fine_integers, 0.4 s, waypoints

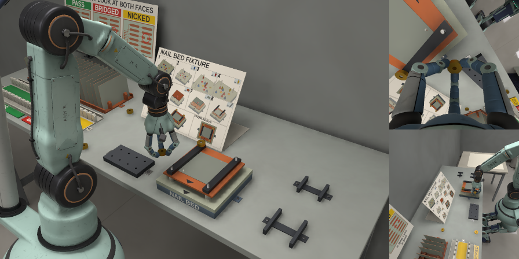R 291 -28 113, 1 1 -100, -31 95 0, 22, tips 0 -18 146, 18 11 146, -16 10 146. Base. Camera -411 -712 853, 65 51 -56, 60 -80 -4
29064,-2824,11324,-4839,30944,57,2231,0,-1810,14596,1752,1109,14565,-1550,1033,14618,0,0,0

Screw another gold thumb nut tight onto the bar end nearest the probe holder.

26277,-8746,12448,-14333,27962,-115,754,0,163,13504,-648,-391,13065,935,-587,12923,2,7,1
